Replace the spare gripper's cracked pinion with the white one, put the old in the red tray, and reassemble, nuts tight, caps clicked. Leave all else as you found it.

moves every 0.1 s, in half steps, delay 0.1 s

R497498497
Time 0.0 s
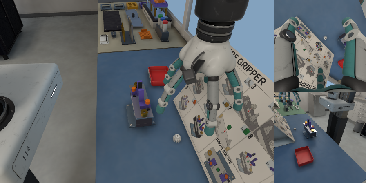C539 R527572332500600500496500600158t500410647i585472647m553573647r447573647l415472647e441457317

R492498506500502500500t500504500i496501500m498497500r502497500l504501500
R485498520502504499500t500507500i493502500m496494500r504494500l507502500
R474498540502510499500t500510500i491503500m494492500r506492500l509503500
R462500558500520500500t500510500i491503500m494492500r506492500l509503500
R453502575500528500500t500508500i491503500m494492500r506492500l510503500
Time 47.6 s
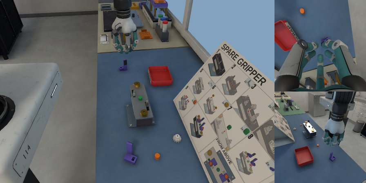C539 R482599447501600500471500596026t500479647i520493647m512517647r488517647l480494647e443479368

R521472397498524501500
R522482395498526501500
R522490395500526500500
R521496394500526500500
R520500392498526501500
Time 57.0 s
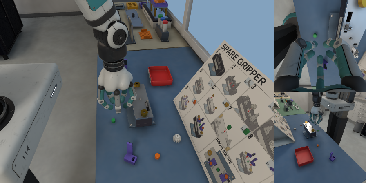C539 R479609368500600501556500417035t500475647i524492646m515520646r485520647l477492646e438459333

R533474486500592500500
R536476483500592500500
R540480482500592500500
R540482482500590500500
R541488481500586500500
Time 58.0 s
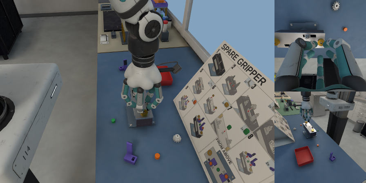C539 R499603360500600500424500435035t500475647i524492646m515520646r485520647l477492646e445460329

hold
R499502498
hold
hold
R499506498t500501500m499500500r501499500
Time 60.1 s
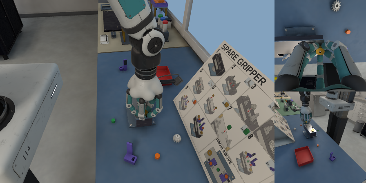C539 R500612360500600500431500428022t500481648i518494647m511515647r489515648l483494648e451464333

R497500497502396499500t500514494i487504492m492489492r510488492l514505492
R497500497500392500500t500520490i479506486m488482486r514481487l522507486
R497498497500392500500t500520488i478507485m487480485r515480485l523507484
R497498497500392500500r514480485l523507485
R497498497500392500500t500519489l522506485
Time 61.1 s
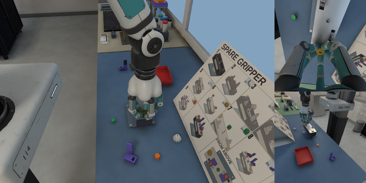C539 R500612360500600500593500463018t500483647i516495646m509514646r491515646l484495646e451464333

R497498497500394500500
R497498497500394500500r512478485l522505486
R497498497499392498500
R497498497499392498500
R497498497500392500500
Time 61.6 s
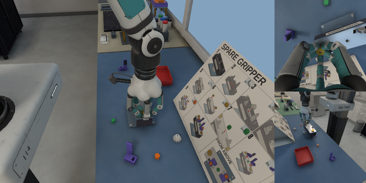C539 R500612360501600500582499557018t500483647i516495646m509514646r490514646l484495646e451464333

R497498497500392500500
R497498497500392500500
R497498497500392500500
R497498497500392500500
R497498497499392498500
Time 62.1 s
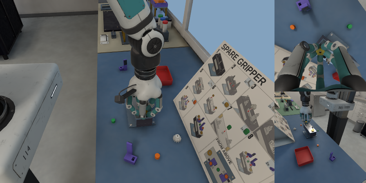C539 R500612360500600500496500600018t500483647i516495646m509514646r490514646l484495646e451464333

R497498497499392498500
R497498497500392500500
R497498497498392501500
R497498497500392500500
R497498497500392500500
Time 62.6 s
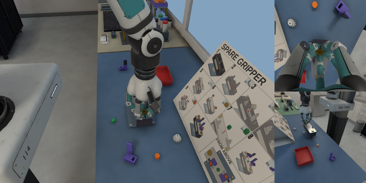C539 R500612360500600500414500551018t500483647i516495646m509514646r490514646l484495646e451464333

R497498497500394500500i480507487m490479486l523505486
R496498498499394498500
R497498497500420500500
R497498497500462500500
hold
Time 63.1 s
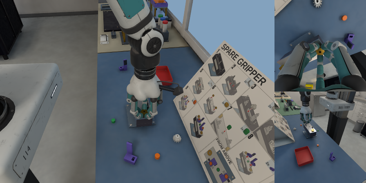C539 R500612360500600500405500470018t500483647i516495646m509513646r490514646l484494646e451464333

hold
Rt500514492i485505491m492485490r509485490l517504490
R497498497500504500500t500504498i496502498m498496498r503495498l505501498
R497496497500510500500t500499500i501500500m500501500r500501500l499500500
R499494498500520500500
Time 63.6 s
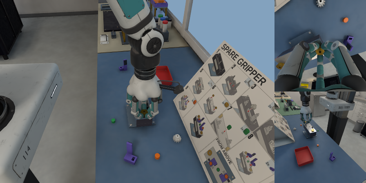C539 R500611360501600500404501472020t500481648i517494646m510514646r489515647l483494647e450463332

R499490498500552500500i500500499m500500499r499500499
R499484498500586500500t500500499i500500499m501501499r499500499l500499499
R499488498500604500500t500497499i503500499m502503499r498502499l498498499
R499494498500606500500t500494499i505499500m504505500r497504500l496498499
R499498498500606500500t500496500i504499501m503503501r498503501l496499500
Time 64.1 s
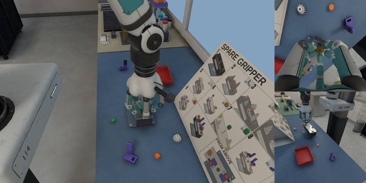C539 R500609360500600500410500544027t500478647i520493645m512517645r487517646l480493646e449463332

R499498498500608500500
R497498497500608500500
R497498497500606500500t500501500
R499498498502606499500
R499498498502608499500
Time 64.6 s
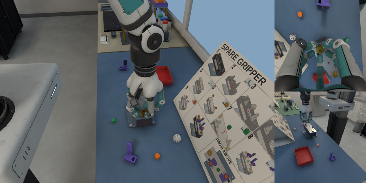C539 R500609360501600500487500599031t500476647i522493646m514519646r486519647l478492646e449463332

R499498498501608502500
R499498498501608502500
R499500498500606500500
R497500497500606500500
R497498497502608499500
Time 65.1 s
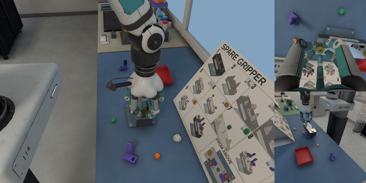C539 R500609360500600500576500565031t500477647i522493646m514519646r486519647l477492646e449463332

R497498497502608499500
R499498498500606500500
R499498498500606500500
R499498498500608500500
R497498497502608499500
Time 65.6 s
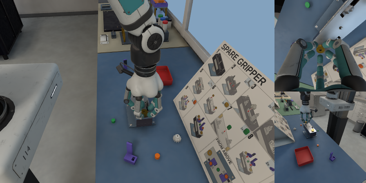C539 R500609360500600500596500471031t500477647i522493646m514519646r486519647l477492646e449463332

R499498498502606499500
R499498498500606500500
R499498498501608502500
R497498497502608499500
R497498497502606499500
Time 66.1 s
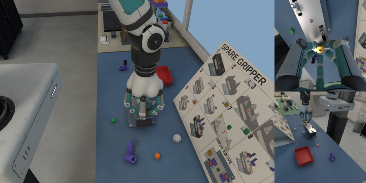C539 R500609360500600500528500404031t500477647i522493646m514519646r486519647l477492646e449463332

R497498500500606500500
R499498498500608500500
R499500498500606500500
R497508497502598499500
R497514497502584499500
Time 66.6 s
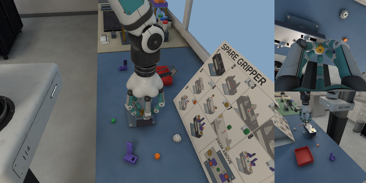C539 R500610360500600500438500422031t500477647i522493646m514519646r486519647l477492646e449463332

R497510497500550500500
R499502498500518500500
hold
hold
R499498498500498500500t500502499i499501500m499499500r502498499l501501500
R499498498500496500500t500506499i496502500m497497500r504496499l504502500
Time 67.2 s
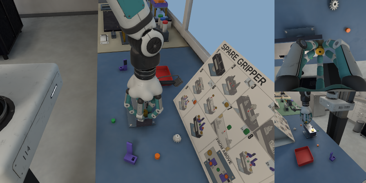C539 R499612360500600500422500438031t500477647i522493646m514519646r486519647l477492646e451464333

R499498498500490500500t500505500m497496500r503496500
R499498498500478500500t500504500i495501500r503496500l504501500
R499498498500444500500t500499500i495501500m497496500r503496500l505501500
R497498497500412500500i495501500m497496500r500499500
R497498497500396500500t500502499i497500499m499498499r502498499l502501499
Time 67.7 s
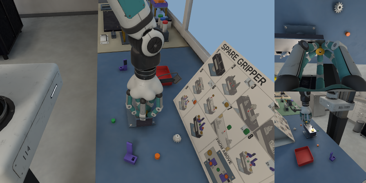C539 R500612360500600500444500417021t500480647i518495647m510515647r489514647l482494647e450464333

R499500498500392500500t500508497i490502495m495493495r507492495l508503495
R499500498500392500500t500513494i484505490m492487491r511487491l515505491
R497498500500392500500t500513493i481505488m490485489r512485488l517506489
R497498500500392500500l517505490
R499498498500392500500
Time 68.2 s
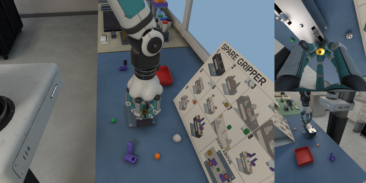C539 R500612360500600500539500408018t500483646i517496646m510514646r490513646l484495646e451464333

R496496498500392500500
R496496498500392500500i482503490m490486490r512486489
R496496498500392500500
R496496498500394500500
R496496498500394500500
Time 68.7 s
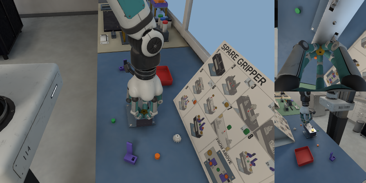C539 R500612360501600500598499482018t500483646i517497646m509514646r489513646l484495646e450463333

R496496498498392501500
R496496498498392501500
R496496498500392500500
R497496497500392500500
R497496497500392500500
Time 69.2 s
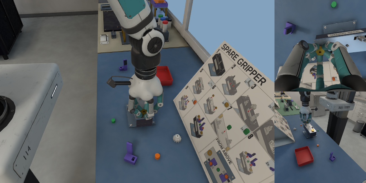C539 R500612360500600500569500573018t500483646i517497646m509514646r489513646l484495646e451464333

R497496497500392500500
R497496497500394500500i482502490r514486489l516504491
R497496497499394498500
R497496497499392498500
R497496497500392500500
